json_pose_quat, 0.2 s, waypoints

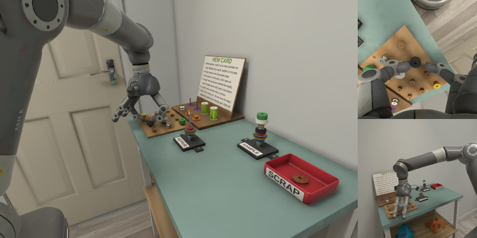R 474 303 32, 0 0 -100, -72 70 0, 30, tips 0 -28 158, 30 125 157, 0 25 160, -30 123 158. Base. Camera 293 -341 300, 40 84 -38, 89 -46 -8
{"arm": {"position": [0.474, 0.303, 0.032], "rotation": [0.002, 0.389, -0.921, 0.002], "gripper": 0.030, "thumb": [0.000, -0.028, 0.158], "index": [0.030, 0.125, 0.157], "middle": [0.000, 0.025, 0.160], "ring": [-0.030, 0.123, 0.158]}, "base": [0.000, 0.000, 0.000]}

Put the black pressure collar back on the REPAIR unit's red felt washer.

{"arm": {"position": [0.475, 0.302, 0.026], "rotation": [-0.002, 0.385, -0.923, 0.002], "gripper": 0.031, "thumb": [0.000, -0.029, 0.159], "index": [0.030, 0.124, 0.158], "ring": [-0.030, 0.125, 0.156]}}
